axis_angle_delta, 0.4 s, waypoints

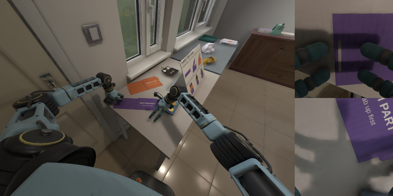R 509 145 24, -9 45 -89, 100 3 -9, 112, tips 19 -79 123, 19 78 123, -19 78 123, -19 -78 123. L 464 451 -1, 4 -10 -99, 36 -93 11, 34, tips 19 25 110, 19 -25 109, -19 -25 109, -19 25 109. Base. Head 25 47. Camera 127 36 572, 62 28 -73, 42 -91 0

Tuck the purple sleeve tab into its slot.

right position: -0.5 1.1 -0.3; rotation: 0.98 0.05 -0.20 3.0; thumb: 0.0 -0.1 0.0; index: 0.0 0.0 0.0; middle: 0.0 0.0 0.0; ring: 0.0 0.0 0.0
left position: 0.3 -0.9 -0.6; rotation: 0.82 -0.56 -0.04 0.2; gripper: 3.4; thumb: 0.0 -0.1 0.0; index: 0.0 0.0 0.1; middle: 0.0 0.0 0.0; ring: 0.0 0.0 0.1
base: 0.0 0.0 0.0
